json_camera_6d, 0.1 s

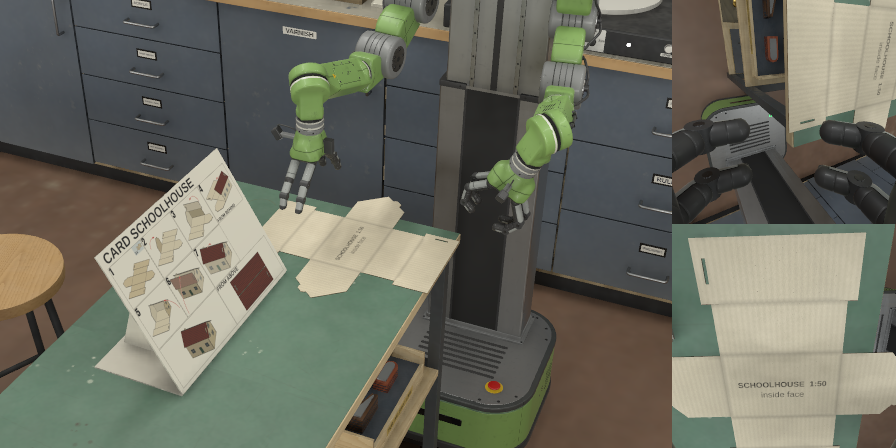R -54 -74 2288, 0 83 55, 41 -50 76, 126, tips 18 -98 129, 18 99 131, -18 99 131, -18 -99 131. L 307 -15 2177, -40 63 66, -79 -60 10, 46, tips 18 31 131, 18 -31 130, -18 -31 130, -18 31 130. Base. Camera 2148, 0 -84 -55
{"right": {"position": [-0.054, -0.074, 2.288], "rotation": [-0.912, -0.224, 0.345, 0.411, -0.503, 0.760], "gripper": 0.126, "thumb": [0.018, -0.098, 0.129], "index": [0.018, 0.099, 0.131], "middle": [-0.018, 0.099, 0.131], "ring": [-0.018, -0.099, 0.131]}, "left": {"position": [0.307, -0.015, 2.177], "rotation": [-0.460, 0.487, -0.742, -0.794, -0.600, 0.099], "gripper": 0.046, "thumb": [0.018, 0.031, 0.131], "index": [0.018, -0.031, 0.130], "middle": [-0.018, -0.031, 0.130], "ring": [-0.018, 0.031, 0.130]}, "base": [0.000, 0.000, 0.000]}

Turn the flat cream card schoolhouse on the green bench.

{"right": {"position": [-0.054, -0.055, 2.298], "rotation": [-0.912, -0.224, 0.345, 0.411, -0.504, 0.760], "gripper": 0.126, "thumb": [0.018, -0.099, 0.129], "index": [0.018, 0.099, 0.131], "middle": [-0.018, 0.099, 0.131], "ring": [-0.018, -0.100, 0.131]}, "left": {"position": [0.307, 0.004, 2.187], "rotation": [-0.460, 0.488, -0.742, -0.794, -0.600, 0.097], "gripper": 0.047, "thumb": [0.018, 0.031, 0.131], "index": [0.018, -0.031, 0.130], "middle": [-0.018, -0.031, 0.130], "ring": [-0.018, 0.031, 0.130]}, "base": [0.000, 0.000, 0.000]}
